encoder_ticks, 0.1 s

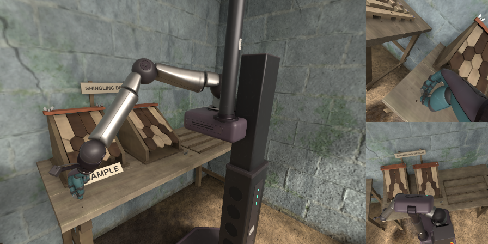R joints -59 82 29 67 -93 55 126, 302 563 814, 0 0 -100, 99 15 0, 11, tips 15 33 125, 24 58 125, 6 60 125, -10 42 56, -22 41 52. Torso joints 817. Base. Camera -386 706 1264, 68 -69 -25, -71 -71 4
1372,2977,2377,2814,985,2672,3478,11,15,33,125,24,58,125,6,60,125,-10,42,56,-22,41,52,817,0,0,2048

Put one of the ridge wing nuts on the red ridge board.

1446,2888,2374,2926,966,2642,3471,0,16,45,121,23,52,124,6,53,122,-10,42,56,-22,42,51,816,0,0,2048
